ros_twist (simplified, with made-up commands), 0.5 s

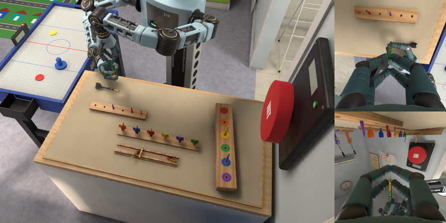R 448 -67 142, 34 94 8, -94 34 0, 0, tips 19 -3 130, 19 7 130, -19 9 131, -19 -10 131. L 432 -79 239, 0 9 -100, 44 -90 -8, 0, tips 19 7 131, 19 -9 131, -19 -5 130, -19 5 130. Base. Camera 1066 700 1142, -48 -34 -81, -58 82 0

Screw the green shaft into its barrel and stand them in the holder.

right_twist: {linear: {x: 0.000, y: 0.000, z: 0.000}, angular: {x: 0.00, y: 0.00, z: 0.00}}
right_gripper: {position: 0.015}
right_thumb: {thumb_x: 0.000, thumb_y: -0.052, thumb_z: 0.016}
right_index: {index_x: 0.000, index_y: 0.060, index_z: 0.025}
right_middle: {middle_x: 0.000, middle_y: 0.061, middle_z: 0.025}
right_ring: {ring_x: 0.000, ring_y: -0.058, ring_z: 0.023}
left_twist: {linear: {x: 0.000, y: 0.000, z: 0.000}, angular: {x: 0.00, y: 0.00, z: 0.00}}
left_gripper: {position: 0.000}
left_thumb: {thumb_x: 0.000, thumb_y: 0.000, thumb_z: 0.000}
left_index: {index_x: 0.000, index_y: 0.000, index_z: 0.000}
left_middle: {middle_x: 0.000, middle_y: 0.000, middle_z: 0.000}
left_ring: {ring_x: 0.000, ring_y: 0.000, ring_z: 0.000}
cmd_vel: {linear: {x: 0.000, y: 0.000}, angular: {z: 0.000}}
